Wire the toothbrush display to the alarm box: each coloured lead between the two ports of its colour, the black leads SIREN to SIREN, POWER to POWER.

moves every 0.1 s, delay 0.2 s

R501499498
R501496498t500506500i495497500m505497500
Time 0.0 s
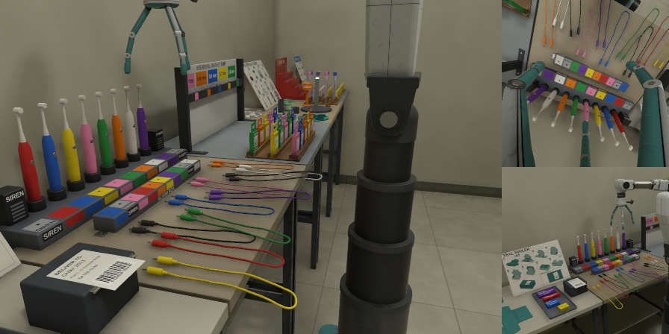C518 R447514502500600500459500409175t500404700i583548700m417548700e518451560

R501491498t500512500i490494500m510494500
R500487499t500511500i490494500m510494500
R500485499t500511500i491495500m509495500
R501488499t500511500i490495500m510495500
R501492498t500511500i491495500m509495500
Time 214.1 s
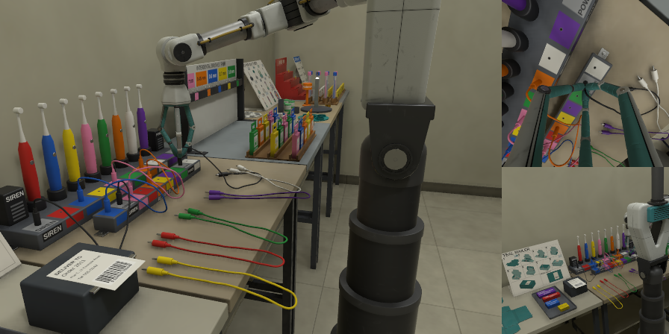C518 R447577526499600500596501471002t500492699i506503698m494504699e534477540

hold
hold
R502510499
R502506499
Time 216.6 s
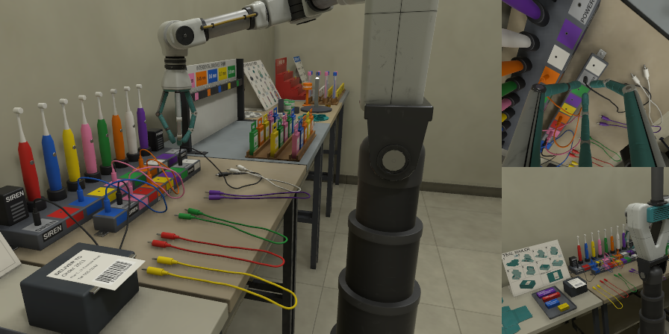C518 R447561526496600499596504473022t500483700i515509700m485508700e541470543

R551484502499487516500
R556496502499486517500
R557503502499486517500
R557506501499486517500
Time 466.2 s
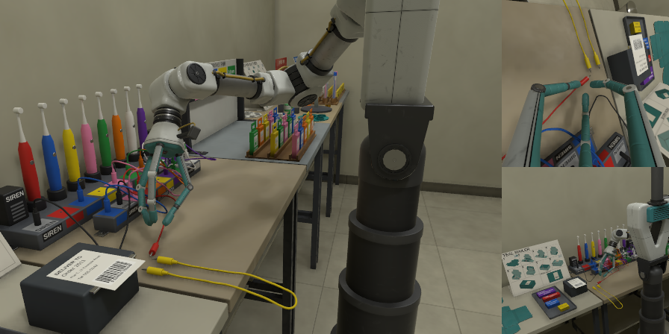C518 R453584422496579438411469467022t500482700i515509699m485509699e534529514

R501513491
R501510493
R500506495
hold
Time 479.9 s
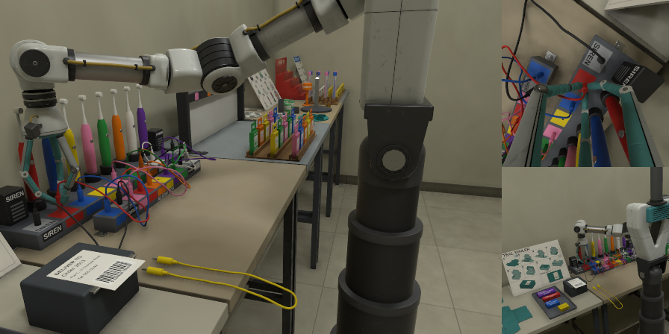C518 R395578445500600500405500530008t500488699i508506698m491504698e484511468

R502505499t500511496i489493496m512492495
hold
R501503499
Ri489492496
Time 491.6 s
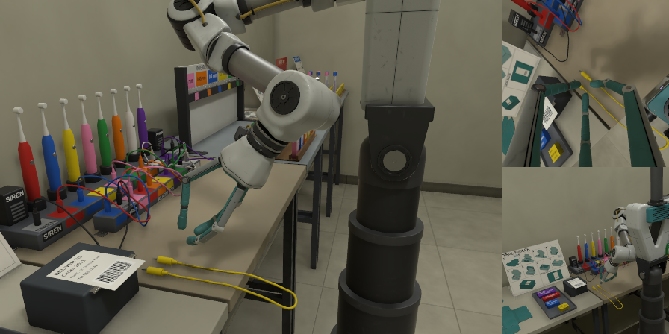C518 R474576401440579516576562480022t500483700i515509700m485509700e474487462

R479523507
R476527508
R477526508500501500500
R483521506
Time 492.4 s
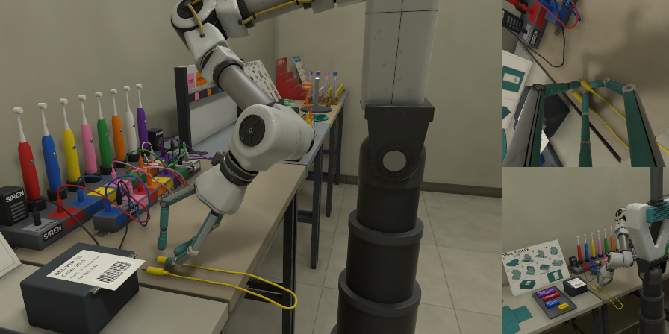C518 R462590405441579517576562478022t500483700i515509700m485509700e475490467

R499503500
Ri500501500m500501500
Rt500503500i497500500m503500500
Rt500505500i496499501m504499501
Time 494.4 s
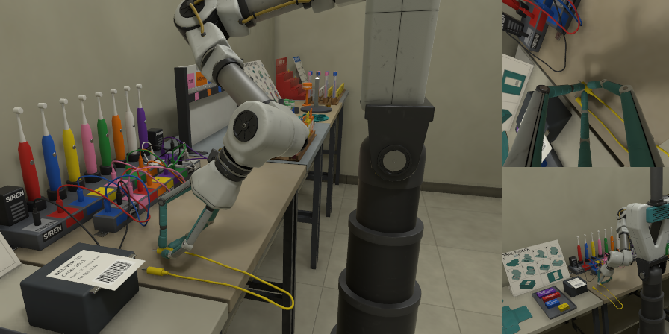C518 R461585410441579517576561478009t500492698i511505699m489505699e477486477

R501491556499501494500t500498500i496501499m504501499e552520586
R502492555499500494500t500498500e559519580
R502492555498500494500t500499500i497499499m503499499e564513573
R502492555498500495500t500502500i496498499m504498499e560499563
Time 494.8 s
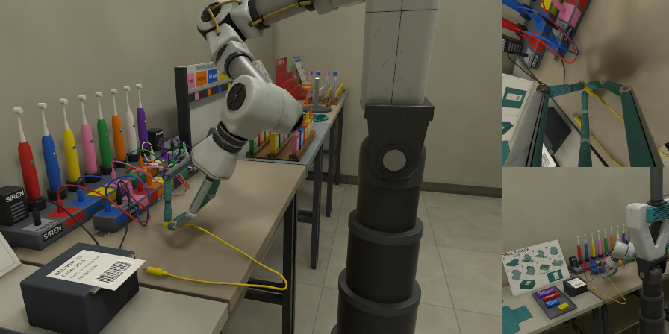C518 R461581431447583516580555476011t500490699i511506699m489506699e493492505

R500492554499501495500t500504499i493497498m506497498e556491555
R495493552500501498500t500503499e553490546
R488494549501501502500t500501499i495498498m505499498e548491537
R476497541503500509500t500499500i497499499m504500499e534494524
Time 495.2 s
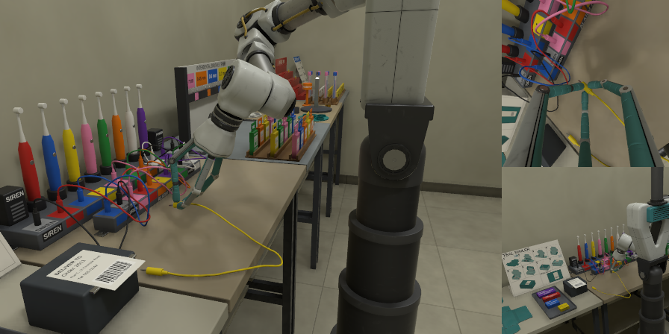C518 R462579448452587514583550475009t500492699i511505699m489505699e512491525

R465499531505500514500t500498501
R457503522505500514500t500499501
R457505516503500510500t500501500i496499499m504499499
R464505511501500506500t500501500i497500499
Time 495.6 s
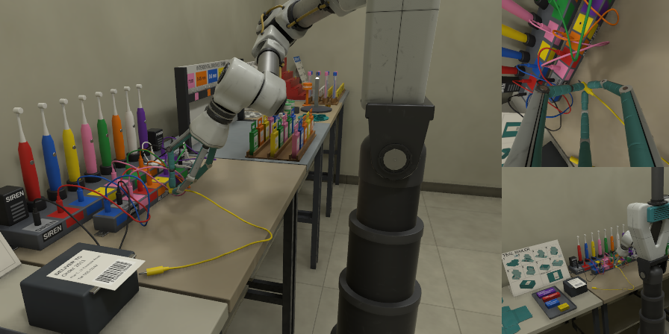C518 R452578462444581518577559476010t500490699i511505699m489505699e520491530

R474504507m503500499
R486502503t500499500
Ri498500499m502500499
Ri497499499m503499499
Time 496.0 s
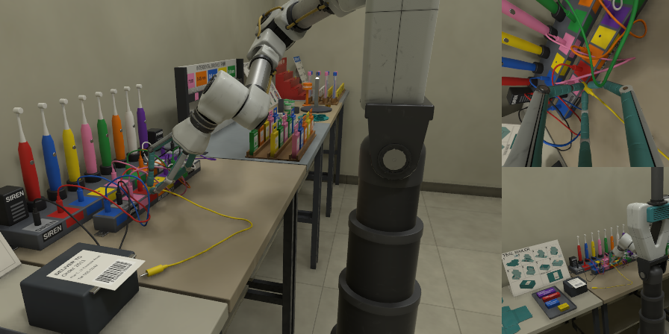C518 R440580467438576519573564477010t500491699i511505699m489506699e519491529

hold
Rt500503499i494498498m506498498
Rt500504499i493497498m507497498
R499502499
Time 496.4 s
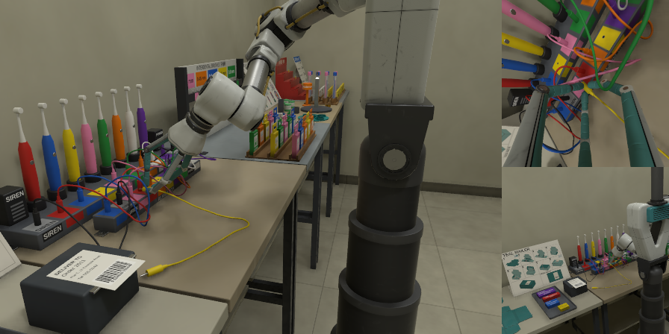C518 R439580467438576519573565477010t500491699i511505699m489505699e519491529

R497505500t500501500i494498499m506498499
R497506500i496499499m505499499
R499506499t500499500m504499499
R501504499t500498500i498500499m503500499
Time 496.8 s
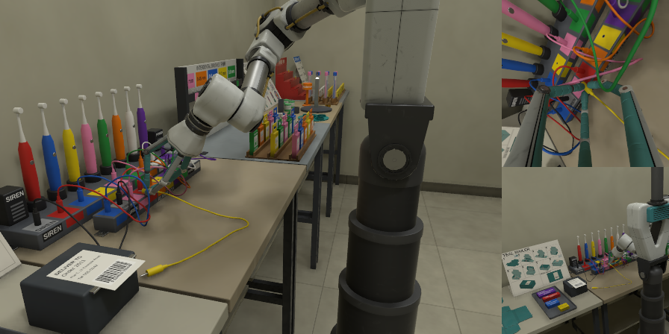C518 R438582467438576519573565477008t500492699i511505700m489505700e518492529

R502503498t500495501i501502500m499502500
R502503499t500493501i502504500m497504500
R502503499501500500500t500494501i502504500
R502503499502500504500t500495501i502502500
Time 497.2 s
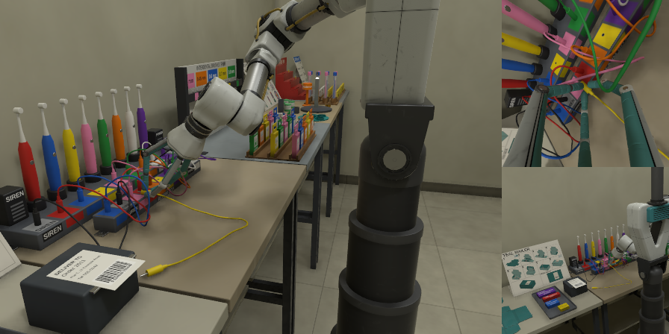C518 R439583467438576519573565477015t500487699i512507700m487506700e518492529

R503504498503500510500t500498500i501500500
R503505498504500514500
R503504498504500514500
R502502498503500510500t500501500e508518497
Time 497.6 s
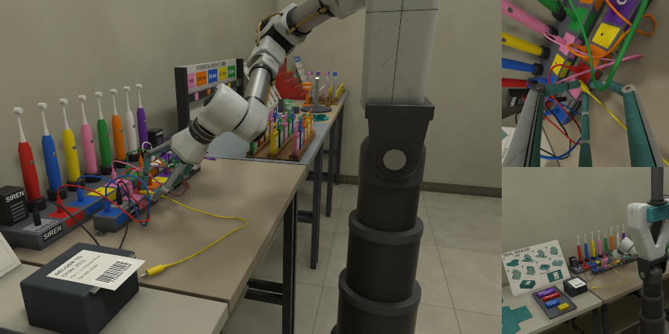C518 R439584467430568522565573480021t500482700i514508700m486508700e520497528

R502501498502500506500
Rt500502500
R501499499t500501500i497499500m503498500
Rt500503499i497498499m503498499
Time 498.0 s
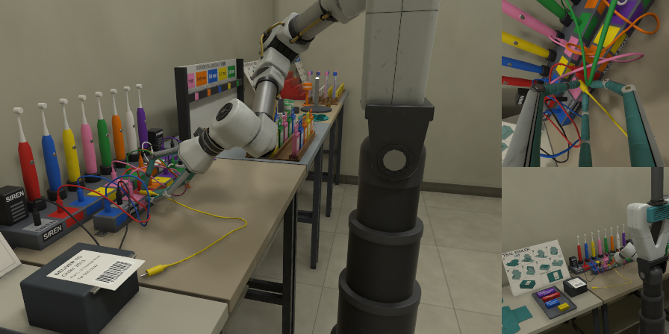C518 R439584467426563523560578481021t500482700i514508700m486508700e521502527

Rt500508497i492495497m508495497
Ri493496497m507496497
Rt500508498i494496498m507496498
Rt500508498i493496497m508495497
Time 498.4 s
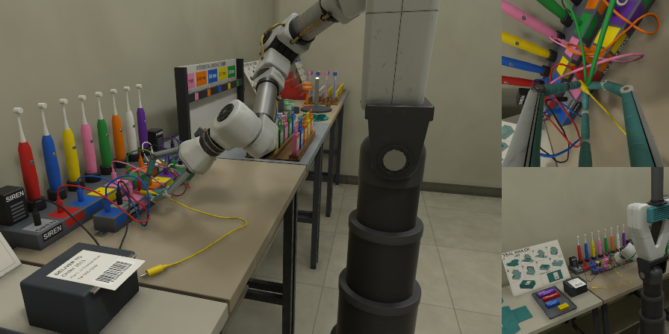C518 R439584467426563523560578481013t500484699i509506698m490506698e521502527

hold
Ri492495497
R500499499
hold
R500498499
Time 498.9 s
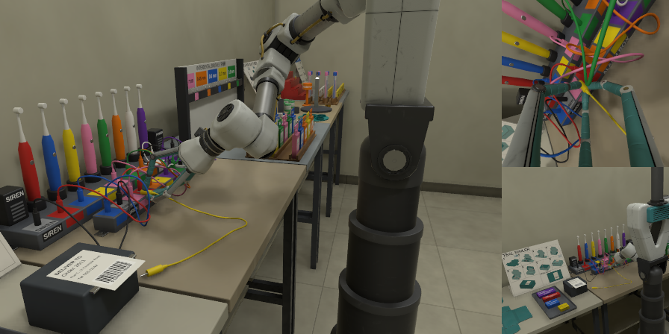C518 R439584467425563523560578481012t500485699i509505698m491506698e521502527

R501494498
R503491498
R512490495
R521490493500500499500
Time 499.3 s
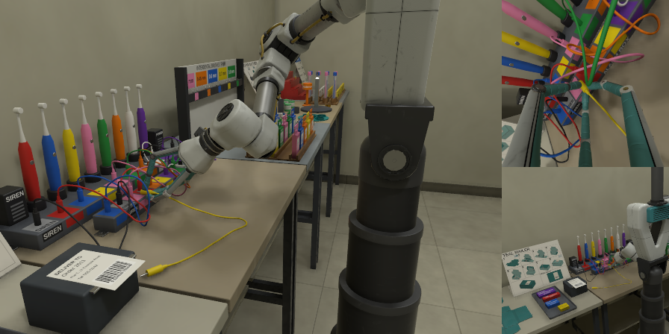C518 R439583467426563523560578481011t500486698i509505698m491505698e522501527

R526485491499500496500
R524477492498500493500
R514464495496501487500i492497498m509495497
R505455497495501483500e498459514
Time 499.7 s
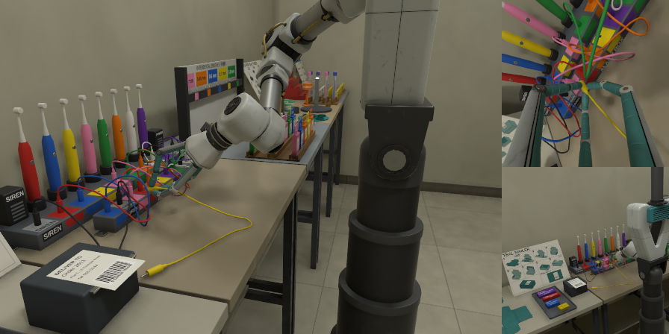C518 R446579465427565523562576481010t500486698i509505698m491505698e524500529

R499448499494500480500i492496497m510495496e494448512
R497448499494500478500
R496453504494500478500
R494461511494500478500t500506498i490495496
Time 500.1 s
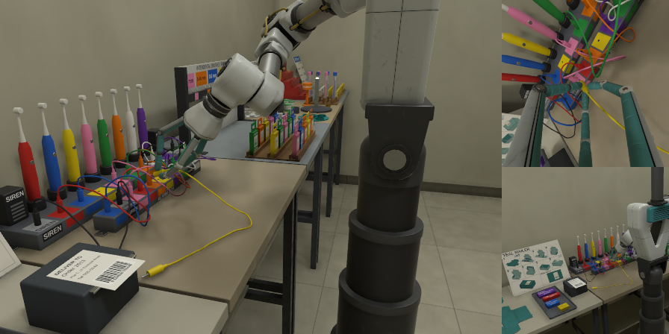C518 R448566464442579518575561476010t500487698i509505698m491506698e522485533

R490477524493500478500t500508497i489495495m512494495
R486491537493500478500t500506498i491496496m509495496
R483503546493501478500t500504499i492497497
R481507550493500478500
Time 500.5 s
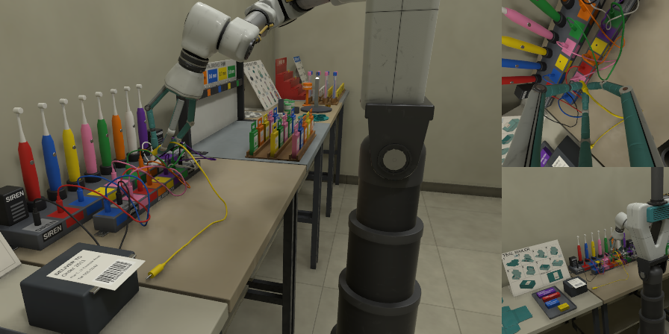C518 R447555471467594511590535473010t500487698i509505698m491506698e523470536

R482509548493500479500m509496497
R483508543494500482500
R488506532496500486500
R492504522498500491500
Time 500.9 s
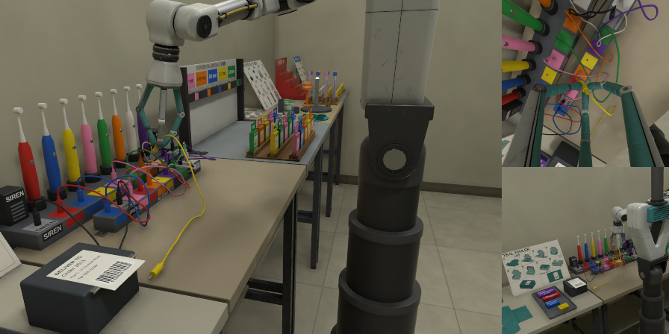C518 R442558486489599504595512471010t500487698i509505698m491506698e522466535

R497502511499500495500
hold
hold
hold
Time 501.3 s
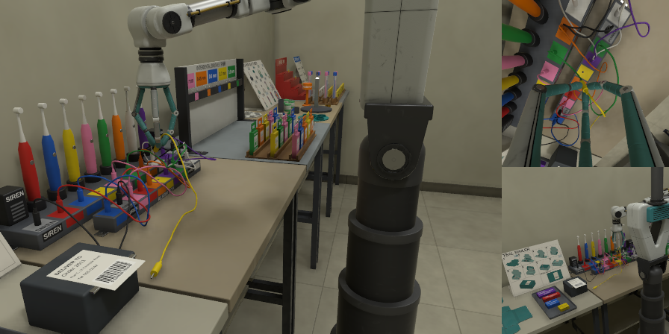C518 R440560494500600500596500470010t500487698i509505698m491506698e520466534

hold
hold
hold
R500497503i492498498
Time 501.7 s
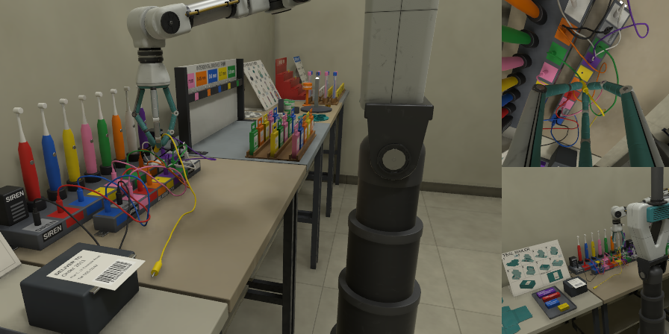C518 R440560494500600500596500470010t500487698i509505698m491506698e520466534

R500496508t500503499i493498498m508497497
R500501513t500502500i494498498m507498498
R501510513m506498498e504502502
R502523505t500502500i495499498
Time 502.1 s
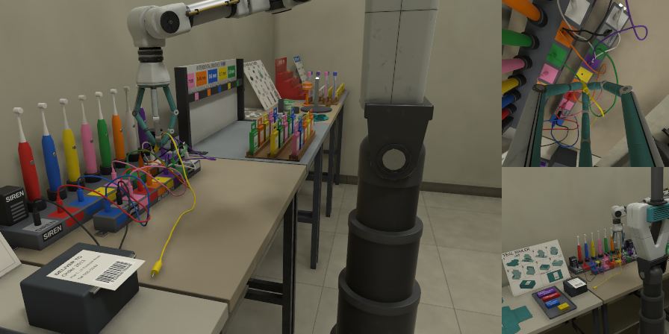C518 R440560497500600500596500470011t500486699i509506698m491506698e521466535

R502533497t500501500
R502537491m505498498
R502532490
R504522489i496499499
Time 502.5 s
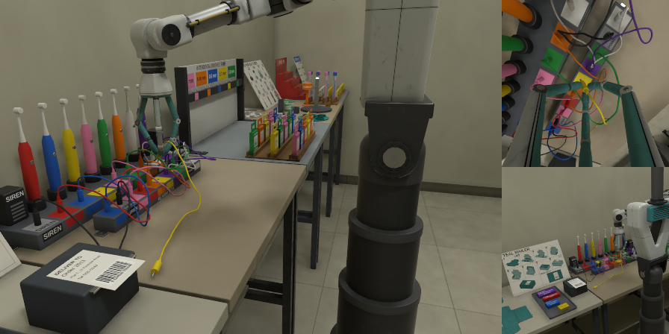C518 R440570497500600500596500470011t500486699i509506698m491506698e520470534

R505511489t500504499i497497499m504497499
R504504492
hold
R501501498t500504499
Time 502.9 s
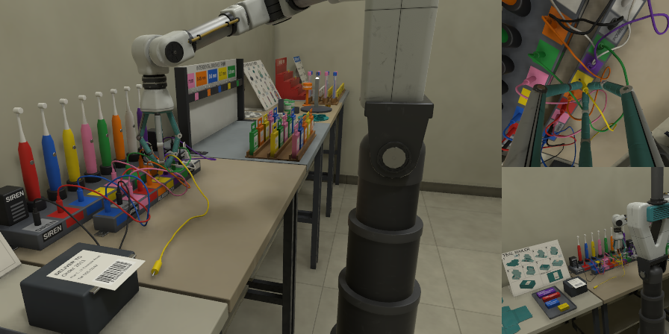C518 R441576494500600500595500470011t500486699i509506698m491506699e519473533

R501502499
R501504499
R501504499
R498502500
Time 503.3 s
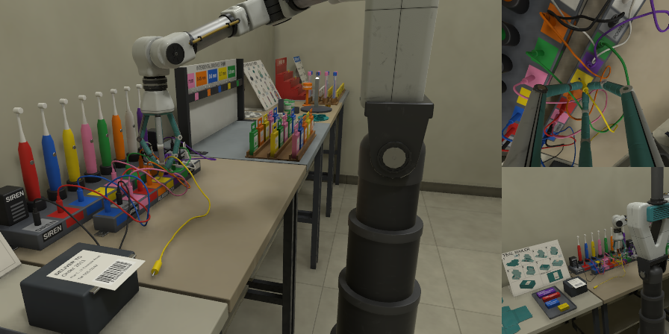C518 R441577494500600500596500470011t500487699i509506698m491506699e519473533

R495501502t500504499i494496499m506496498
R492500503t500505498i494496498
R491500503i493495498m507495498
R491500503
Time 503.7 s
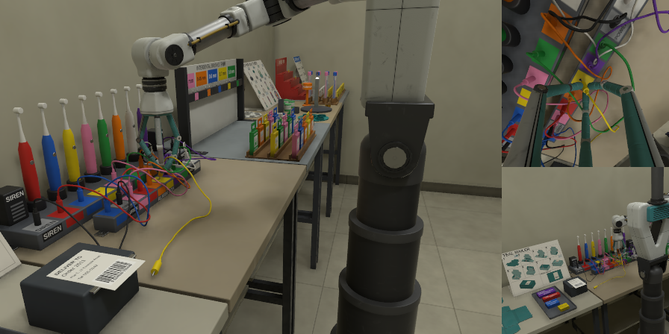C518 R439577495500600500596500470009t500489698i509506699m491506699e518474532

R492500503t500504499m507495497
R495501502
hold
R499500500
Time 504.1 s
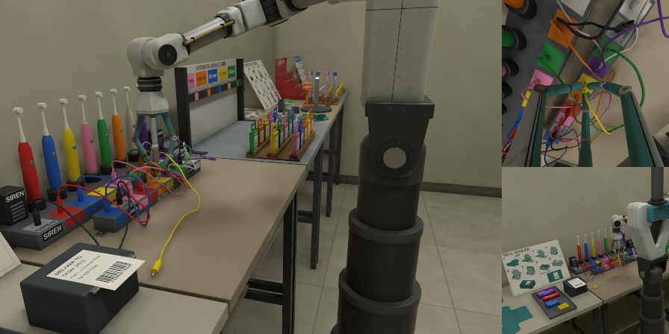C518 R437577496500600500596500471009t500488698i509505699m492505698e516474531

hold
hold
hold
hold
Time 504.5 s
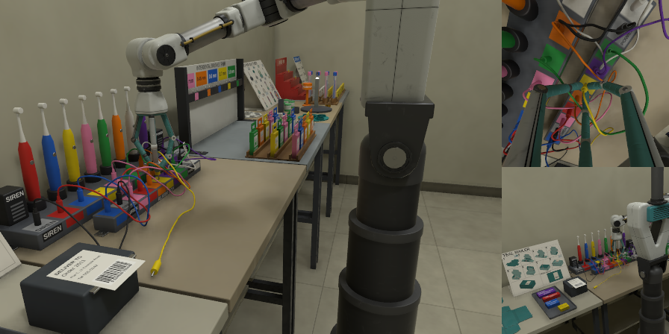C518 R437577496500600500596500470009t500488699i509505699m492505698e516474531

hold
hold
hold
hold
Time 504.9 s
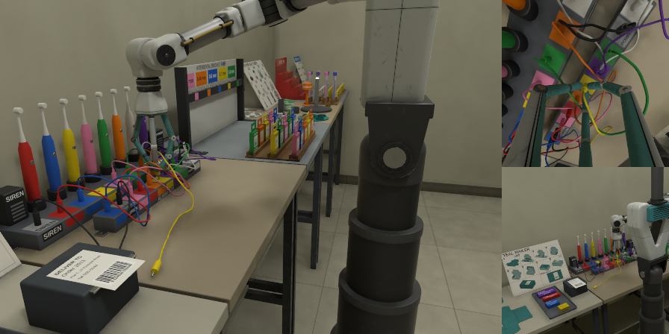C518 R437577496500600500596500470009t500488699i509505699m492505698e516474531

R501495499
R501490498e501492502
R502481497
R505474496t500504499i494497498m505497499
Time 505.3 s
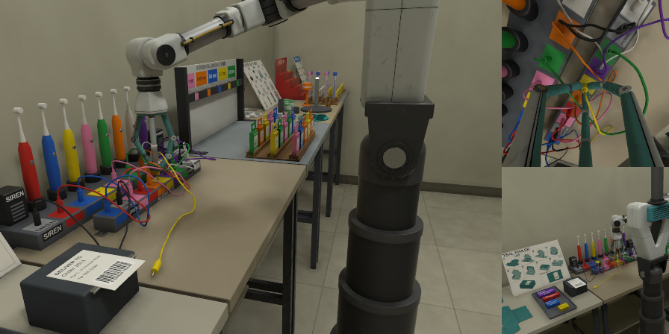C518 R437576496500600500596500471009t500488699i509505699m492505698e516473531

R507467495t500503499i496498498m504497499
R509466494
R508472494
R506480495
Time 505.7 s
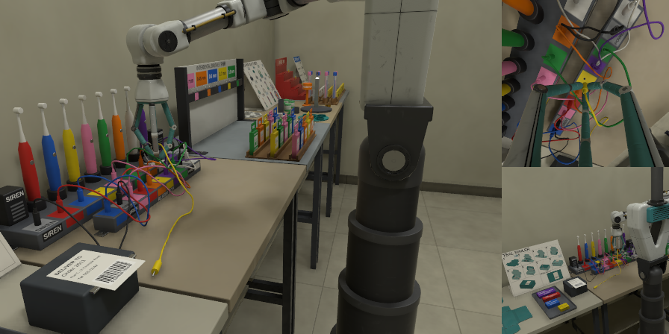C518 R439567495500600500596500470009t500488699i509506699m491505699e518468533

R503489496
R501494497
hold
hold
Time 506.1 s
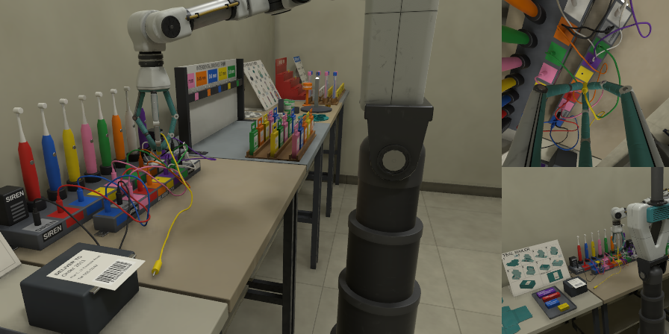C518 R440562494500600500596500470010t500488699i509506699m491505699e519467534

hold
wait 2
R500502499t500507498i492495497m508495497
R500507500i491494497m509494496
R498517501t500507498m509494496
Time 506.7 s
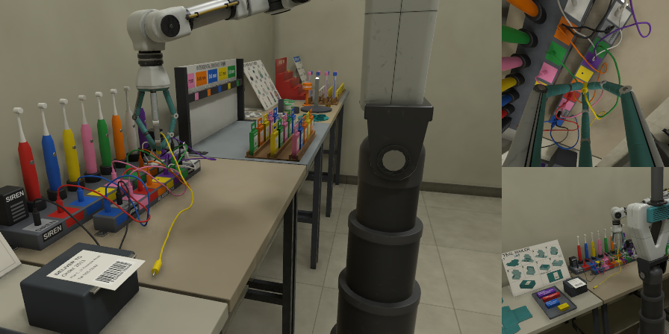C518 R440562494500600500596500470009t500488698i509505698m491505699e519467534

R496524502
R496528502
R496526502
R498522501e497510497
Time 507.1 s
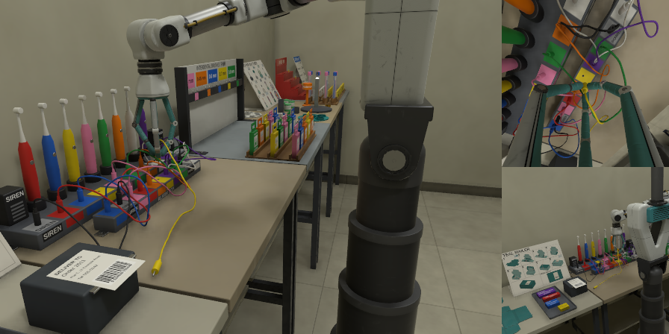C518 R438569495500600500596500470008t500488698i508505699m491505699e518470533

R499517499e496505497
R500513499e498505498
R500509499e499504499
R500506500
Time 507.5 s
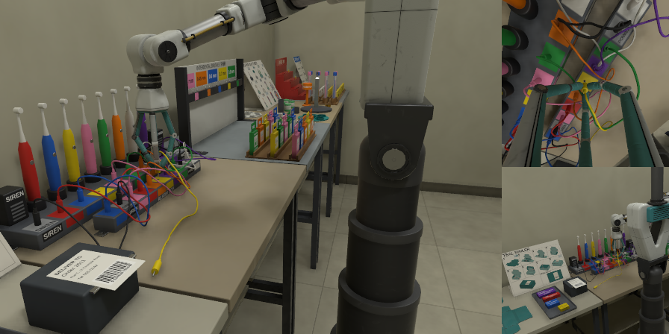C518 R438577495500600500596500470008t500488698i508505699m491505699e516473531

R500503501
R500502501
R500503500t500508498i489494496m511494496
R501504500t500510497i488493495m512493495
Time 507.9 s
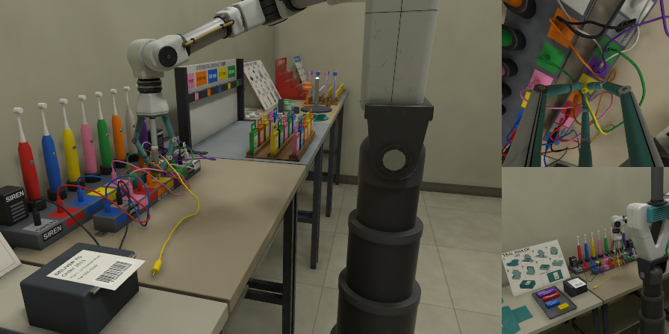C518 R437578495500600500596500471008t500488698i508505699m492505698e516473531

R502505499t500511496i486492494m514492494
R503505499
R502505499
hold
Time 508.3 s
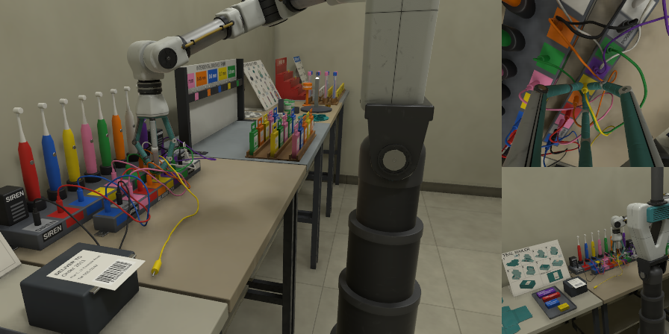C518 R437579495500600500596500471008t500489698i508506699m492505698e516474531

hold
hold
R502501499t500509497i488492495m512492495
R502499499t500503499i495496498m505496498
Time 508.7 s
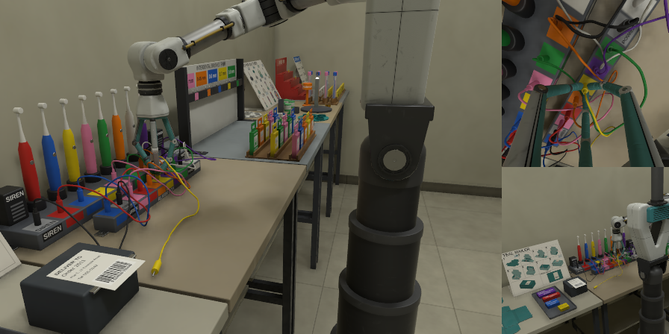C518 R437579495500600500596500471008t500489698i508506698m492505698e516474531

R501498500t500497501i503501500m497501500
R500498500t500495501i506503501m494503501
Rt500495501i506503501m494503501
R500497499t500497501
R501493499m499501500
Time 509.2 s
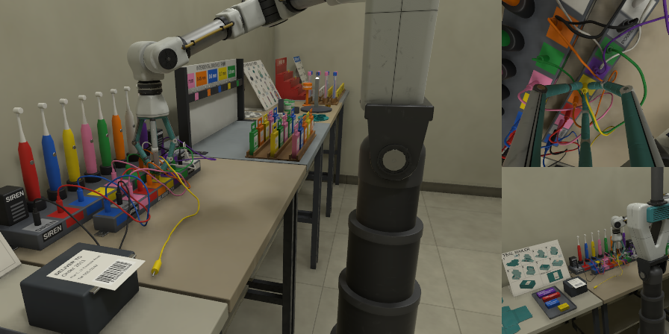C518 R437579496500600500596500470017t500485699i512507699m488507699e516474531

R501488499
R501485499
R500487499
R500491499t500501500
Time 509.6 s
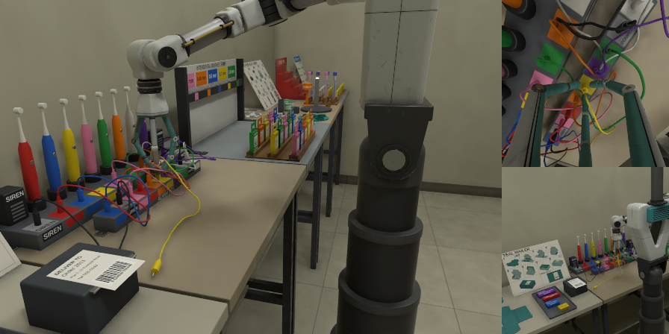C518 R437576496500600500596500470021t500483700i515509699m486509699e516473532

hold
hold
Rt500503500i498499500m502499500
Rt500505500i496497500m503498500
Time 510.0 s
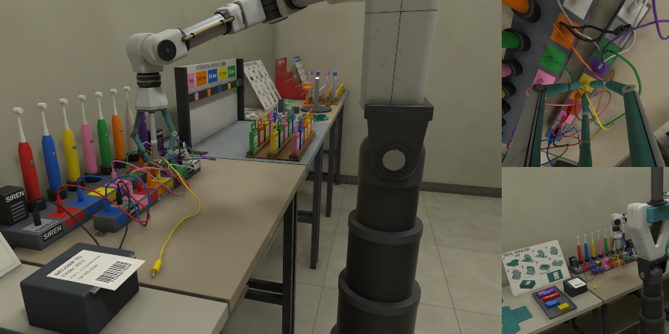C518 R437575496500600500596500470020t500484700i515509699m486509699e516472532

Rt500505500m503498500
Rt500505500i496497500m503498500
Rt500505500i496498500m504498500
Rt500505500i496498500m503498500
